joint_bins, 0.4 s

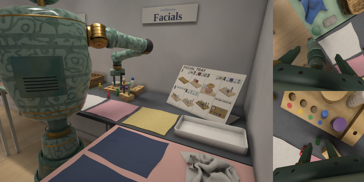R joints 60 75 -78 112 95 -85 65, 386 -390 100, 5 -1 -100, -2 -100 1, 40. L joints 96 25 -94 122 121 -104 130, 343 59 228, 0 0 -100, 0 -100 0, 110. Torso joints 375. Base. Camera -855 -193 448, 91 -26 -31, -27 -96 1

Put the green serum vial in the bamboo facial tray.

121 127 125 129 118 136 130 94 128 128 128 128 128 128 128 255 128 128 128 128
